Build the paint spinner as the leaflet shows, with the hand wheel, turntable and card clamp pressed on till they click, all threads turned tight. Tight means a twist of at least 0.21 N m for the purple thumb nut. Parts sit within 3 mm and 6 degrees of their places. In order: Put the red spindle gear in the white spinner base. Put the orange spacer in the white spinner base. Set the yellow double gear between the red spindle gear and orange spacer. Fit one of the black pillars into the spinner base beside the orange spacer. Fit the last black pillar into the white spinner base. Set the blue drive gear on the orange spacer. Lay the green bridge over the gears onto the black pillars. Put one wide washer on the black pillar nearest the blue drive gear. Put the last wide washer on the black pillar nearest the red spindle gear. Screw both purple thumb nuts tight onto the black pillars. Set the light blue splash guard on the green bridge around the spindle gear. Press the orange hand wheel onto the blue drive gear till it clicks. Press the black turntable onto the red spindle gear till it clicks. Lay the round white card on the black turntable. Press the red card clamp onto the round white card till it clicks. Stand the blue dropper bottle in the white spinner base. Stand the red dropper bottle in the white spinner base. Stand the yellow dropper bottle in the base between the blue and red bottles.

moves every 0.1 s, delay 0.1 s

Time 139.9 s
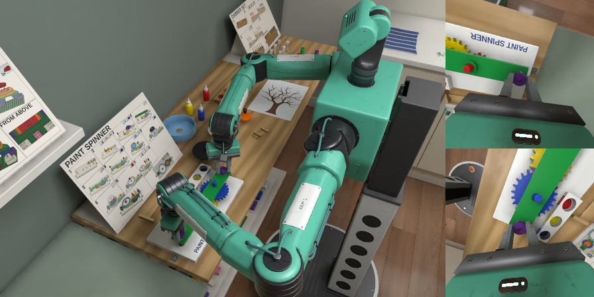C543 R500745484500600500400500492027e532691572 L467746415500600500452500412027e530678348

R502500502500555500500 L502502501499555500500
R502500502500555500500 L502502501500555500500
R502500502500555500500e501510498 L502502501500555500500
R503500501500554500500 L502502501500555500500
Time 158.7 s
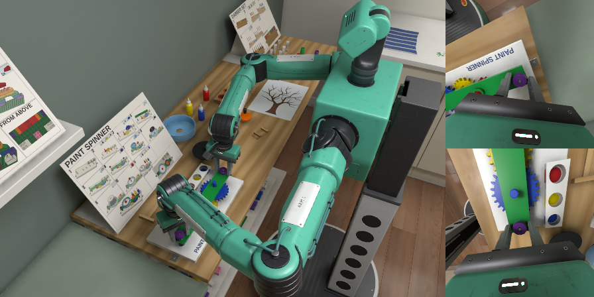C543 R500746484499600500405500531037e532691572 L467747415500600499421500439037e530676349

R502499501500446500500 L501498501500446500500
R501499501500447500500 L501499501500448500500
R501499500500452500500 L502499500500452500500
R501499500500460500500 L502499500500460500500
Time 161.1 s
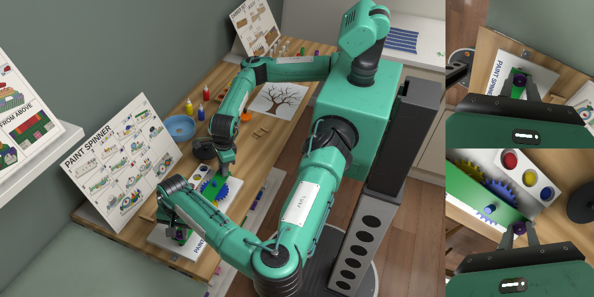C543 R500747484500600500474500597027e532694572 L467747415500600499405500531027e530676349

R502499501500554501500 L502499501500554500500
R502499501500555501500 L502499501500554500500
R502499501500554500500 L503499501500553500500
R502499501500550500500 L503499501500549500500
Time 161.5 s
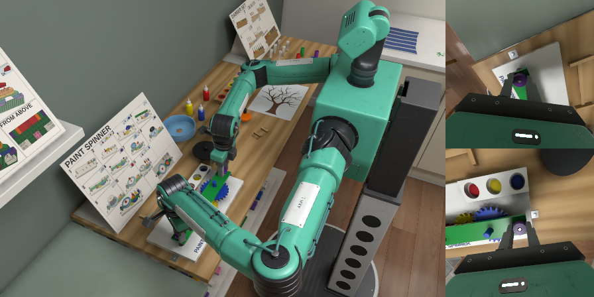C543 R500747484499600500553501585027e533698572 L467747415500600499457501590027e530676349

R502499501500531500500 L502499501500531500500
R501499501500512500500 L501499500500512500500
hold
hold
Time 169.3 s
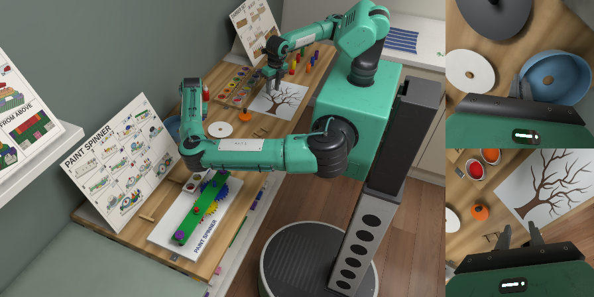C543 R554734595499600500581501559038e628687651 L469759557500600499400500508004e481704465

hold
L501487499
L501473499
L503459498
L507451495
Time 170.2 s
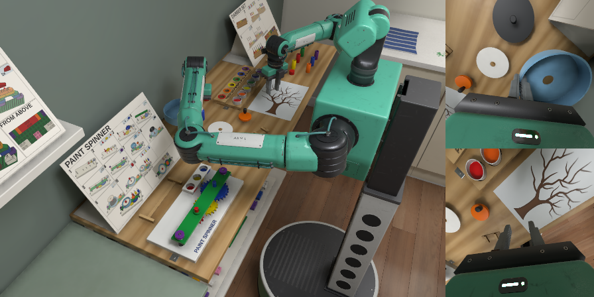C543 R554734595499600500581501559038e628687651 L475733554499600499400499503004e478692462

L544491469500483500500e494490477
L541497462500483499500e494489472
L529500455500483499500e494487463
L516500448499483499500e496494457
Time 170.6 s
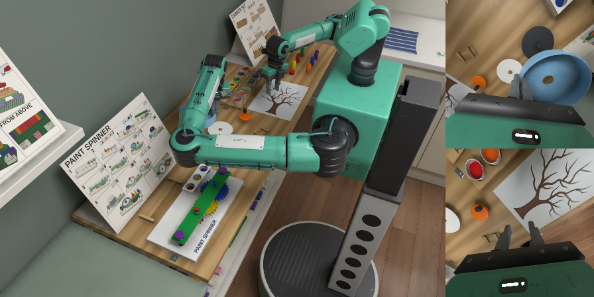C543 R554735595499600500581501559038e628687651 L494727542499600500402499479004e475687452

L505500444499484499500e498502449
L496500444500485499500e501502445
L492500444500485499500e505500443
L491499444499485500500
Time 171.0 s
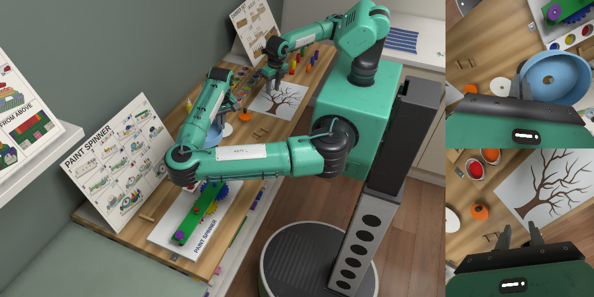C543 R554735595499600500581501559038e628687651 L497727519500600500410500456004e474686430

L491500444499485500500
L491501444499485500500
L491500445500486500500
L491499445500486500500
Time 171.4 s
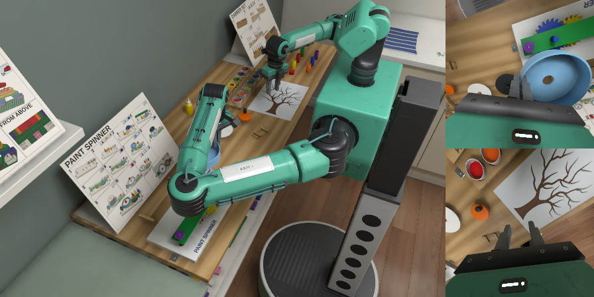C543 R554734595499600500581501559038e628687651 L493727495500600500423500437004e480686404

L491499445499485500500
L491500446499485500500
L492503450499484500500
L493505456500485500500
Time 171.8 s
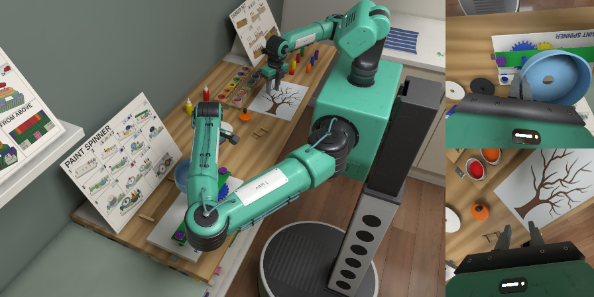C543 R554734594499600500581501559038e628687651 L489727471500600500439500421004e494685379

L495508468500489500500
L497510479500493501500
L499509489499496501500
L500507496499497500500
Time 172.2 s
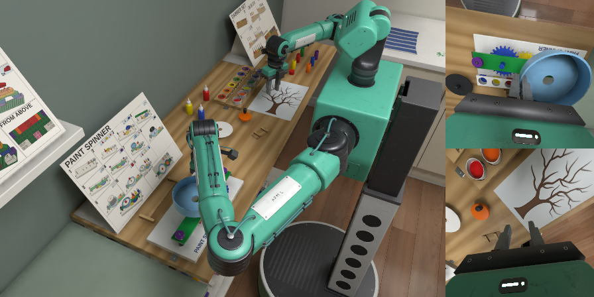C543 R554734594499600500581501559038e628687651 L486731456500600500454500411004e506684365

L501505499500498500500
L501503499
hold
hold
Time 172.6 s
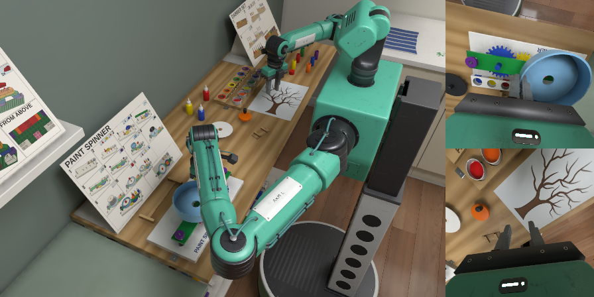C543 R553734595499600500581501559038e628687651 L486734454500600500456500410004e507685364

L501499500
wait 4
L501499501
hold
hold
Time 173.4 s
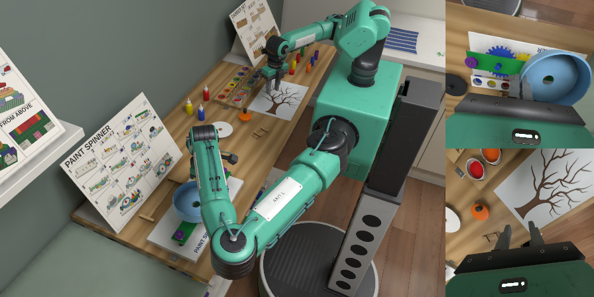C543 R554734594499600500581501559038e628687651 L486734455500600500456500410004e507685364

hold
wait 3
L502506500
L502513500e499500501
L502513500499500501500
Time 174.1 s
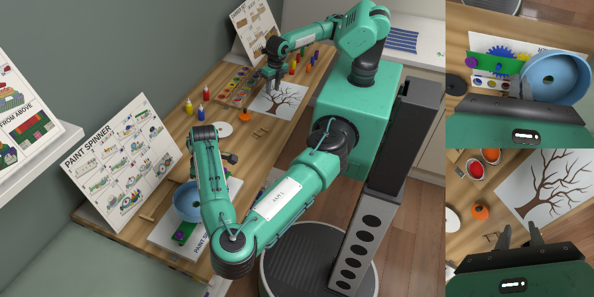C543 R554734594499600500581501559038e628687651 L486736455500600500456500410004e507685364

L501509500
L501507500
L501506499
L501504499
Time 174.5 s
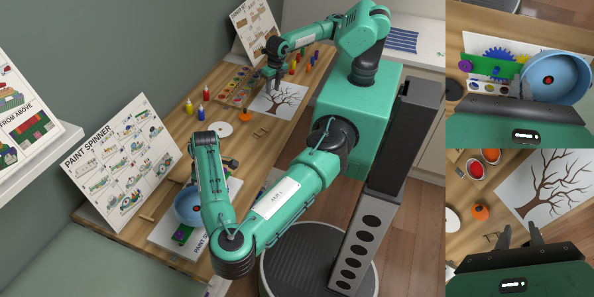C543 R554734594499600500581501559038e628687651 L486741455499600499456499410004e507685365

hold
hold
L501501500
L501503501
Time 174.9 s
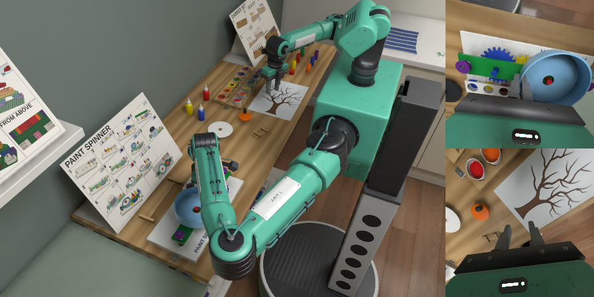C543 R554734594499600500581501559038e628687651 L486742455499600499456499410004e507686365

L501504500
L501504500
hold
hold
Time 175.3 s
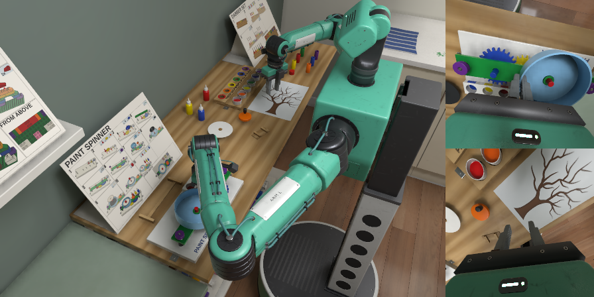C543 R553734594499600500581501559038e628687651 L486744455499600499456499410004e507686365

hold
L501500500
L501501500
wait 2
L501501499501500500510
hold
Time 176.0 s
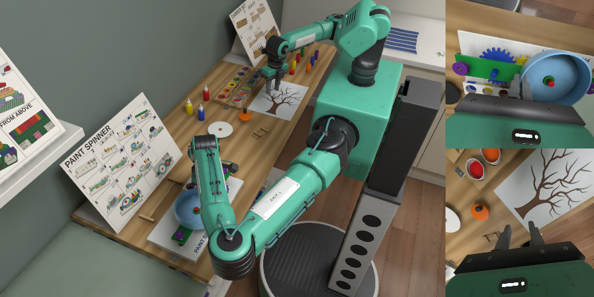C543 R554734594499600500581501559038e628687651 L486745455499600499456499410004e506686365

hold
L501499500
hold
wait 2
R507499511 L501487500
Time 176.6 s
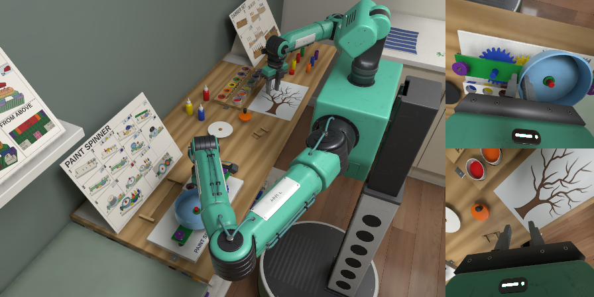C543 R554734595499600500581501559038e628687651 L486745455499600500456500410014e507686365

R513499524 L502476503
R519500535 L508476518
R523500544 L513481536499502500540
R524500549 L515489547499503500540e461504545
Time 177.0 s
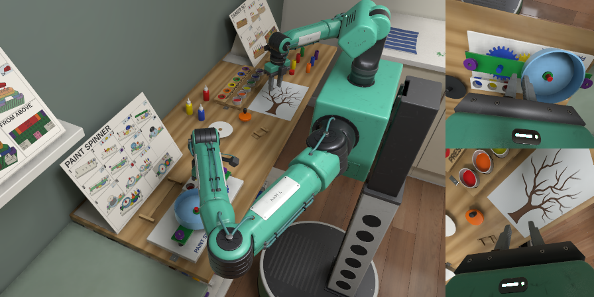C543 R558734604499600500581501559038e640685650 L487737458499600500456500410014e504686367

R524499550 L516496551500503500540e462504551
R524499547 L517499550500503500531
R523499542 L518499550500504500500
R517499531 L517499551501504500500
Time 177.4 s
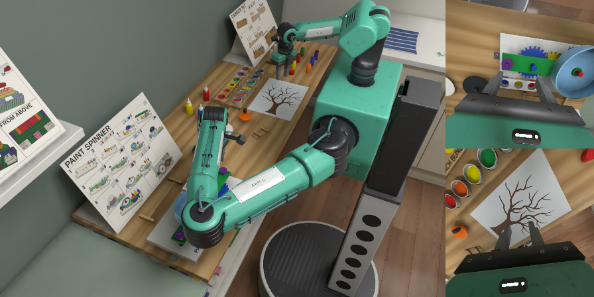C543 R569735626499600500581501559038e660681646 L494735480499600499452499412075e488688389

R511499520 L516500550501503500500
R506499509 L516500550500503500500e482503560
L517500550500503500500e486500560
R500499499 L517499550501503500500
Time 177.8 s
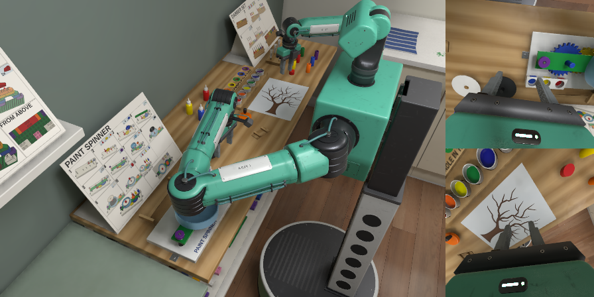C543 R574734636499600500581501559038e668680643 L501735503499600499448499415075e477690415

L517499550501504500500
L517499549501504500500
L517499549501503500500
L517499549501503500500
